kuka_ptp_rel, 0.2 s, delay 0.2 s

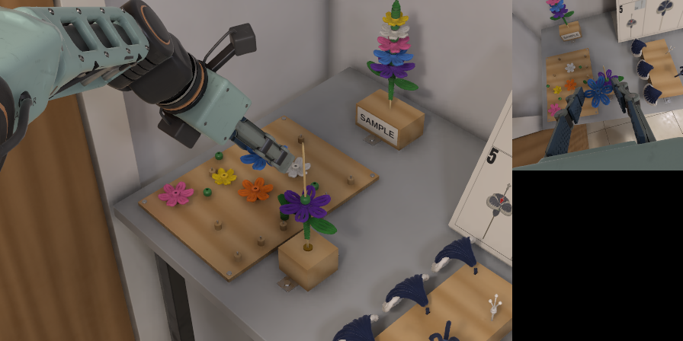R joints 69 13 79 119 130 -35 60, 551 -37 245, 54 -18 -82, -31 -95 1, 56. Torso joints 307. Base. Camera -152 -437 919, 65 38 -66, 46 -89 -6

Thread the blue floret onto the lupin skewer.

PTP_REL {A1 1.70, A2 0.50, A3 0.88, A4 -0.09, A5 0.25, A6 0.48, A7 -1.69}
GRIP(55.1)
